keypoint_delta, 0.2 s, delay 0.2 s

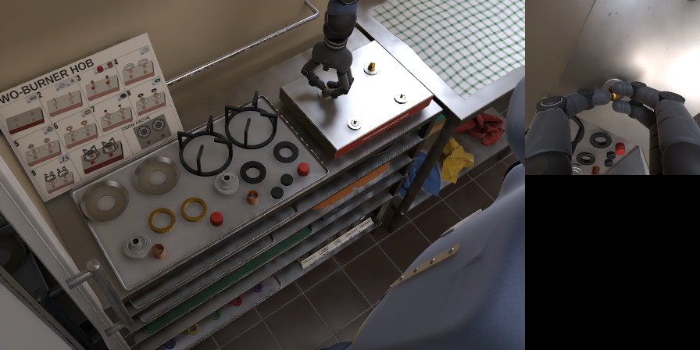R 229 1148 1009, 0 100 0, 90 0 -43, 1, tips 0 -14 158, 15 9 159, -15 10 159. Base. Camera 1229, 4 85 53, 100 -4 0

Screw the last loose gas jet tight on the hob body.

R502500501512501507485500494t500504498i500498499m500497498 B500500500
